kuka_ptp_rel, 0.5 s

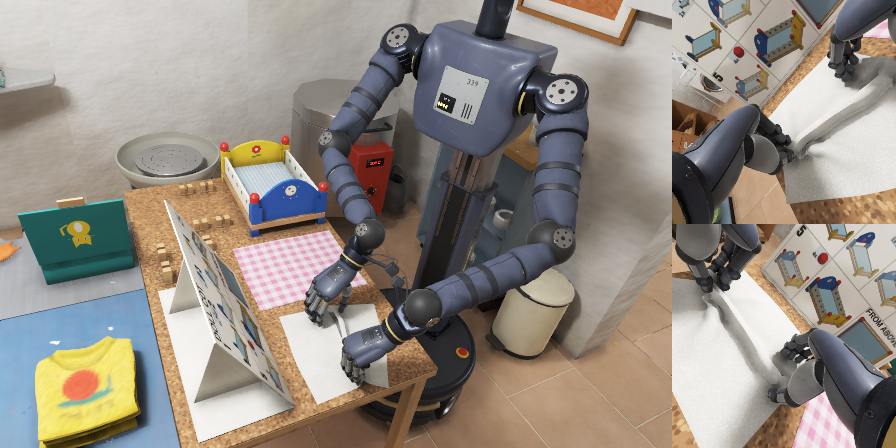R joints 44 5 -79 68 7 -70 81, 559 33 15, 1 0 -100, 99 -13 1, 56, tips 15 11 125, 21 82 126, 4 82 126, -12 83 122, -28 85 109. L joints 44 28 -58 60 65 -39 -20, 638 181 24, 1 -1 -100, -79 61 -2, 0, tips 14 -33 124, 22 -46 124, 4 -46 125, -13 -47 122, -28 -49 109. Torso joints 794. Base. Camera 1195 518 859, -64 -51 -58, -68 73 11

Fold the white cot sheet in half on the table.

R: PTP_REL {A1 -0.02, A2 -0.16, A3 0.02, A4 -0.55, A5 0.01, A6 0.38, A7 -0.08}
R: GRIP(36.8)
R: SET_thumb({thumb_x 1.0, thumb_y 6.0, thumb_z 0.4})
R: SET_index({index_x -0.3, index_y -5.2, index_z 0.1})
R: SET_middle({middle_x 0.0, middle_y -5.2, middle_z 0.0})
R: SET_ring({ring_x 0.0, ring_y -5.1, ring_z 0.0})
R: SET_little({little_x -0.1, little_y -4.7, little_z 0.0})
L: PTP_REL {A1 0.07, A2 -0.14, A3 0.02, A4 -0.32, A5 0.18, A6 -0.01, A7 -0.26}
